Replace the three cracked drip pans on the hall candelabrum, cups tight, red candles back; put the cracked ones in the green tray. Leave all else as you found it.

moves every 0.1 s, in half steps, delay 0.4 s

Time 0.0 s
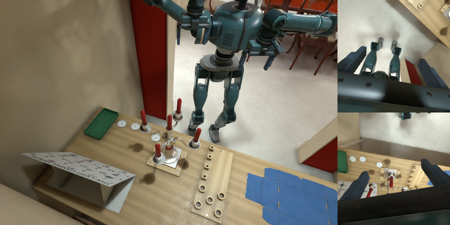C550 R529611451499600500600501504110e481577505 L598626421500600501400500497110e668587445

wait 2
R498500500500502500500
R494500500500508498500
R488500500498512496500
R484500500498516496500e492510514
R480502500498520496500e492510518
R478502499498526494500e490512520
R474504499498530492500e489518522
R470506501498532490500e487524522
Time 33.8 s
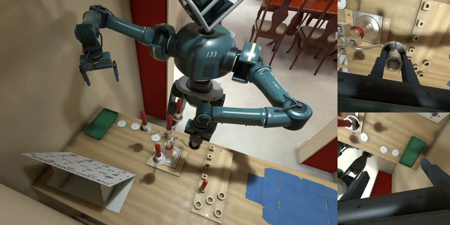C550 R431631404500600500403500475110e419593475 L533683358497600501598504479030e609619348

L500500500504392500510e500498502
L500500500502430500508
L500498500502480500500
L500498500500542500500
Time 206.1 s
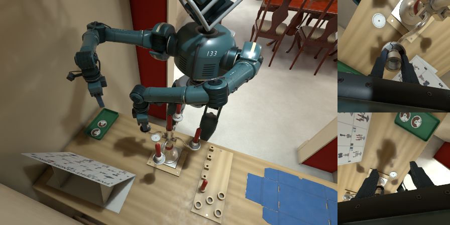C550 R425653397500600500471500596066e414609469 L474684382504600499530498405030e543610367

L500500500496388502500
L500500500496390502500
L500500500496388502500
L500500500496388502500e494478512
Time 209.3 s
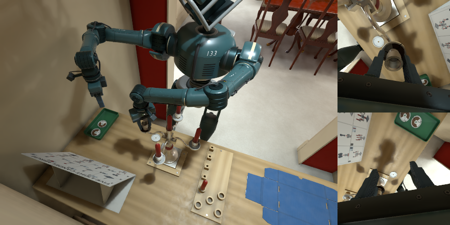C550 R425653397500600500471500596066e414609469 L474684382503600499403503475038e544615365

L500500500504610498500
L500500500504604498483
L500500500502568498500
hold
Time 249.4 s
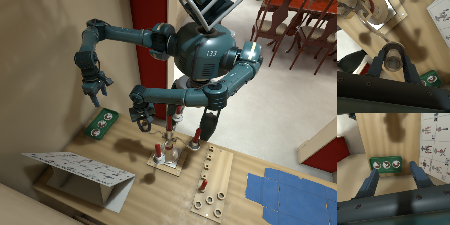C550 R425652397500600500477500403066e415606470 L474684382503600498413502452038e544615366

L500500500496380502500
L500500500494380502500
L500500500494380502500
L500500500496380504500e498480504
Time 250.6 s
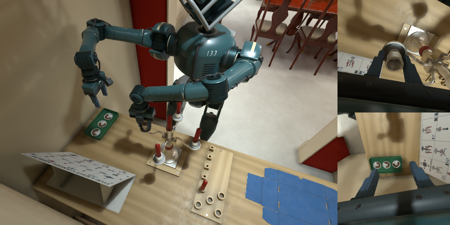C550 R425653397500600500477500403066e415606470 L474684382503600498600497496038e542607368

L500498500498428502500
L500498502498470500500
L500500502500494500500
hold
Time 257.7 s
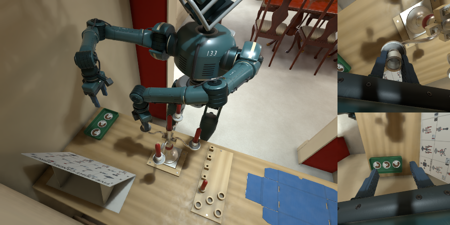C550 R425653397500600500477500403066e415606470 L474684382503600499529498404030e543612366

L500500498504612498500
L500500500504612498500
L500500500504612496500
L500500500504606496500
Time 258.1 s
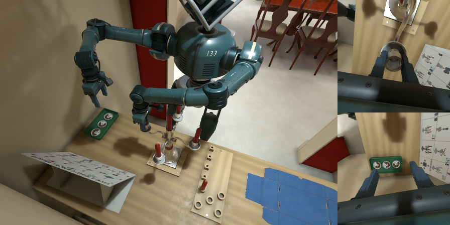C550 R425652397500600500477500403066e415606470 L474684382503600499450501413030e543615366

L500500500502584498500
L500500500502560500500
L500500500502546500500
L500500500502544500500
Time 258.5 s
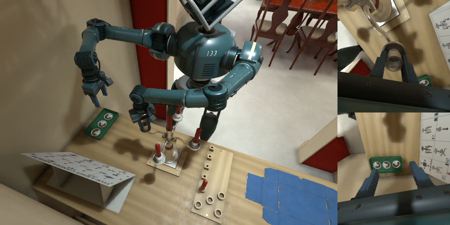C550 R425652397500600500477500403066e415606470 L474684382504600499403504474030e543616366

L500500500502544498500
L498500500502542498500
L498500500502542500500
L498500500500544500500
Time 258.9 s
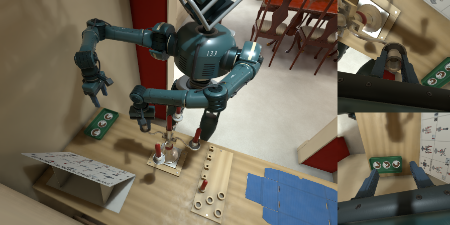C550 R425652397500600500477500403066e415606470 L474684382504600499401504513030e544617365

L498500500500544500500
L498500500502542500500
L498498500502532500500
L498498500500522500500
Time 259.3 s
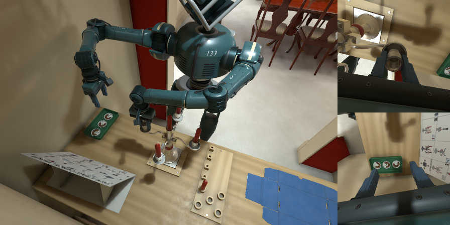C550 R425652397500600500477500403066e415606470 L474685382504600499410504542030e544618365

L500500500500494500500
hold
hold
hold
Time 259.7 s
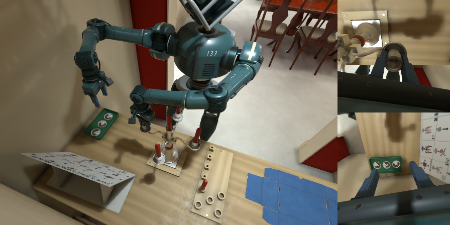C550 R425652397500600500477500403066e415606470 L474685382503600499421503562030e544618365

hold
L500500502500496500510
hold
hold
hold
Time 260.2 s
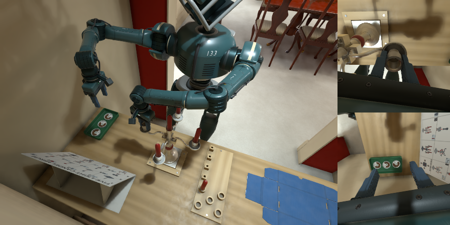C550 R425652397500600500477500403066e415606470 L474685382503600499419504558030e544618365

L500494500502500500506
L500476500
L502452496
L508432484500498500500
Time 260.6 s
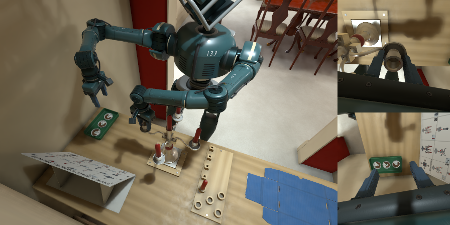C550 R425652397500600500477500403066e415606470 L474685382503600498418504557040e544618365

L521424465
L539426445500498500500
L556432427500496500500
L570446418500496500500
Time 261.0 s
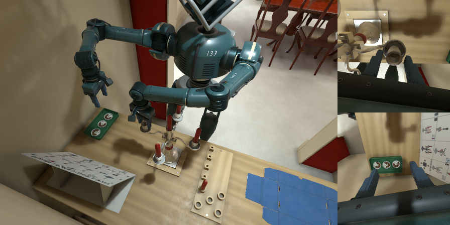C550 R425653397500600500477500403066e415606470 L474676381503600499418503557046e546613364

L578460418500496500500
L584476420500496500500
L588488420500496500500
L590502424500496500500
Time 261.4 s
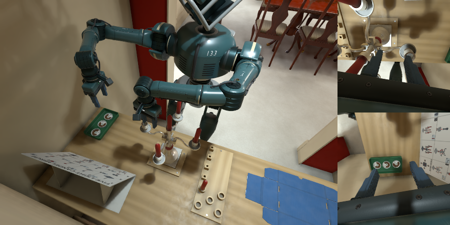C550 R425653397500600500477500403066e415606470 L485662367503600499417503555046e558606357

L592514426500496500500
L594530430500496500500
L592542436502496500500
L589556442502496500500e582524494
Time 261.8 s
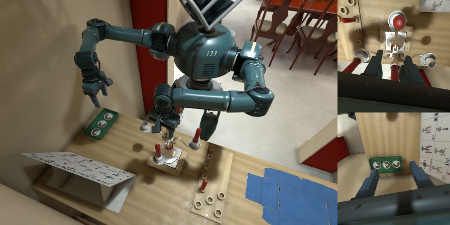C550 R425652397500600500477500403066e415606470 L503658350502600499415502553046e577605350

L583568446500494500500
L577576452
L571586456500496500500
L563594462
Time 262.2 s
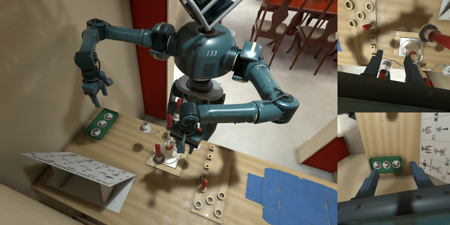C550 R425652397500600500477500403066e415606470 L523667336501600500413501550046e597610347

L553600467500496500500
L543602473
L532592481
L518570490
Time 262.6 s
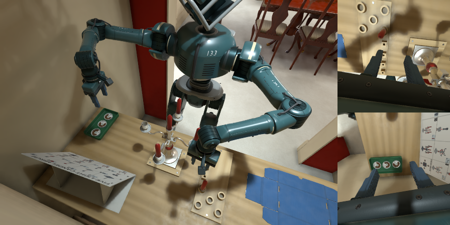C550 R425652397500600500477500403066e415606470 L538684327501600500412501548046e609619348

L508544494500498502500
L502520498
hold
hold
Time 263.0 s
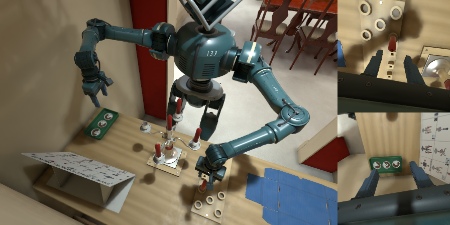C550 R425652397500600500477500403066e415606470 L545703323501600500411500546046e612627348

L498520502498500500486
L498542500496500502500
L500562500e488522500
L500562498
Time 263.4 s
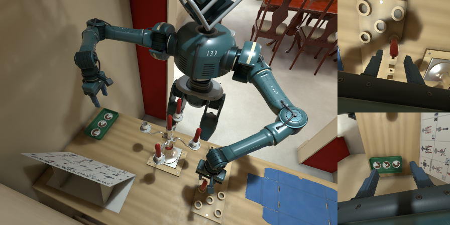C550 R425652397500600500477500403066e415606470 L545706323500600501411500546046e612629349

L500554500
L498536500
L500518500
L500506500
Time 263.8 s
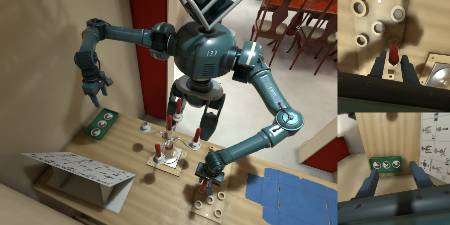C550 R425652397500600500477500403066e415606470 L545717322499600499411500546032e610633349

hold
L500500500500500500484
hold
hold
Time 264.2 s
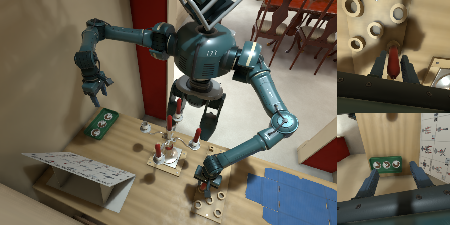C550 R425652397500600500477500403066e415606470 L545722322499600499411500546032e608635349

hold
hold
hold
L500482500500500500494
L500462500
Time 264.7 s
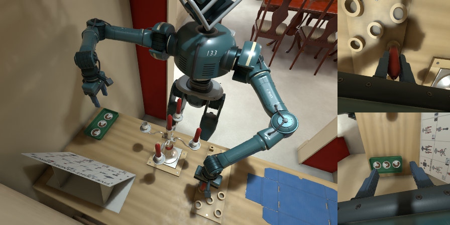C550 R425653397500600500477500403066e415606470 L545722322499600499411500546020e608635349

L498440500
L494426502
L484406504
L472388511500500498500
L460382517
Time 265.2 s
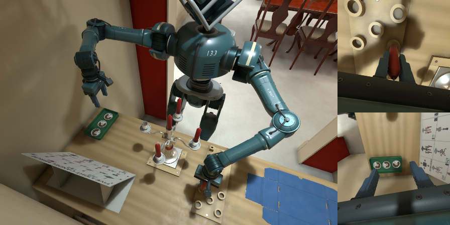C550 R425652397500600500477500403066e415606470 L545717323499600499411500546020e610632349

L451384523
L441390531e456448493
L435396538500500498500e446444495
L429404546
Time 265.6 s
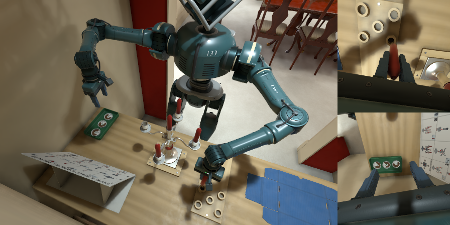C550 R425652397500600500477500403066e415606470 L541696324499600498411500546020e610623348

L423412552500500498500
L419422558
L416430564500502498500
L412440570
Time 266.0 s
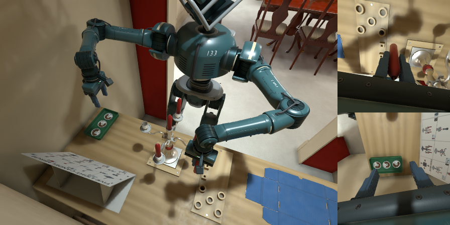C550 R425653397500600500477501403066e415606470 L528674331501600498411501546020e600612347

L410452576
L408466580500500498500
L408476584
L410492588
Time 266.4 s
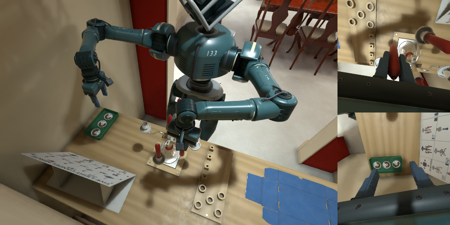C550 R425652397500600500477500403066e415606470 L511658344502600498412503547020e583604349

L412506590e409494546
L418522588
L426532584500500500500
L447538563
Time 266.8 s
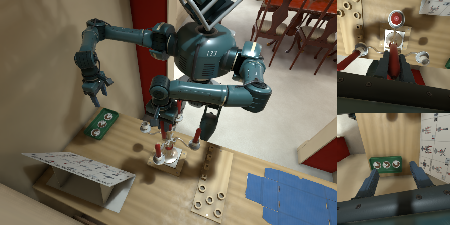C550 R425652397500600500477500403066e415606470 L492651361504600498412504547020e562601356

L467532541
L484518518
hold
hold
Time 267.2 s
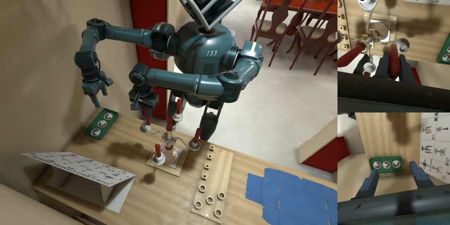C550 R425653397500600500477500403066e415606470 L476656379504600499412505547020e546603366

hold
L500502500
L500504500498502502500
L502508500
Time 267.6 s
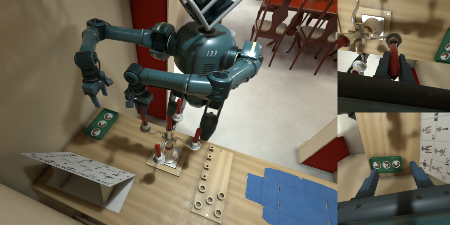C550 R425652397500600500477500403066e415606470 L473659383504600498412504547020e544604367

L502508498498500502500
L500510498
L500510500
L500512500
L500512500
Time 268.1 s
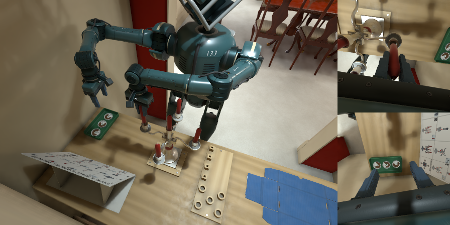C550 R425652397500600500477500403066e415606470 L473660383503600498412504547020e545605367

L502512500
L502512500
L500512500
L500512500
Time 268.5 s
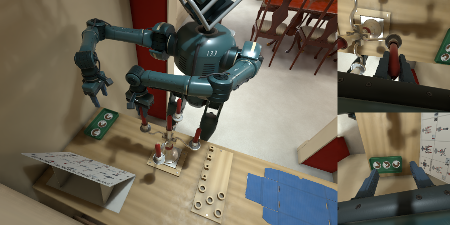C550 R425652397500600500477500403066e415606470 L473663382503600497412504547020e545606366

L500510500
L500510500
L500512500
L500512500
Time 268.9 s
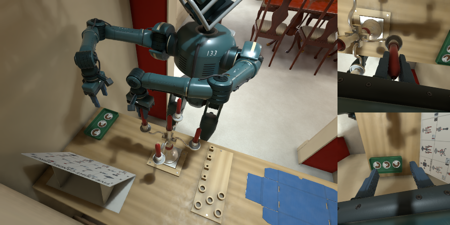C550 R425652397500600500477500403066e415606470 L473665382503600497412504547020e545607366

L500510500
hold
hold
hold
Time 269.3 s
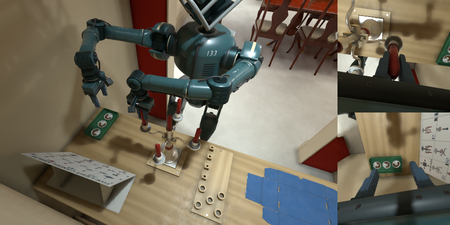C550 R425652397500600500477500403066e415606470 L473667383503600497412504547020e545608366

L502500500500500498510
hold
L500500500
hold
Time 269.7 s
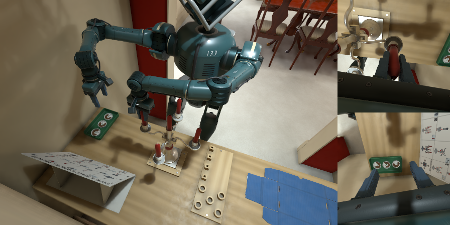C550 R425652397500600500477500403066e415606470 L473668383502600497412503547020e544609366

L498490500
L498472500
L498452500500500502530
L498440502
L508432514
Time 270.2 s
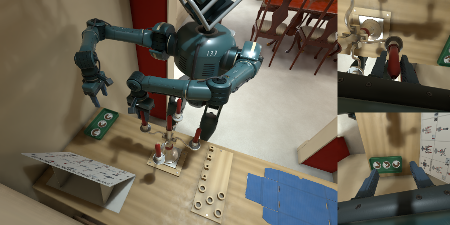C550 R425652397500600500477500403066e415606470 L473668383503600497412504547030e544608366

L523426531
L541422545502500500500
L555420553504500502500
L561424557
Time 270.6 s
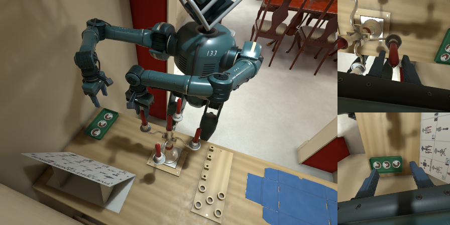C550 R425652397500600500477500403066e415606470 L473658383502600497412503547044e545603367

L557428561502500502500
L541442557502500502500e522460505
L527460545
L515478530
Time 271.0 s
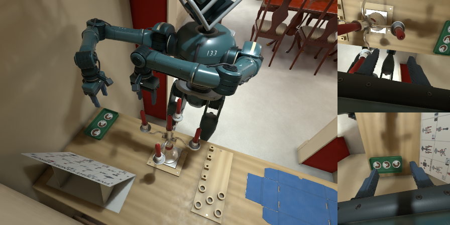C550 R425652397500600500477500403066e415606470 L482641393501600499412502547060e552593365

L506492514
hold
hold
hold
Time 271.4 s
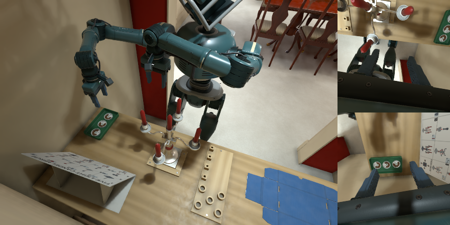C550 R425652397500600500477500403066e415606470 L490631403500600499412500547060e555587367

hold
hold
hold
hold
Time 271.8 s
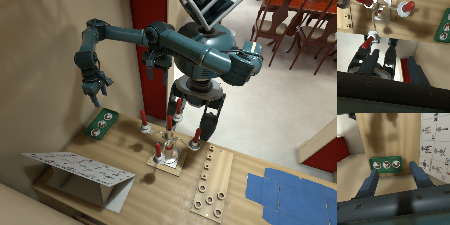C550 R425652397500600500477500403066e415606470 L491630404500600499412501547060e554587367

hold
hold
hold
hold
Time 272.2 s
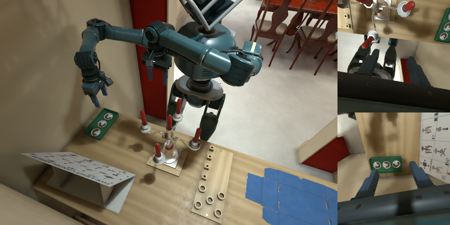C550 R425652397500600500477500403066e415606470 L491630404500600499412501547060e554587367

hold
hold
hold
hold
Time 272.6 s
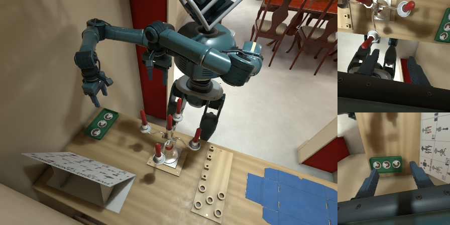C550 R425652397500600500477500403066e415606470 L491630404500600499412501547060e554587367

done
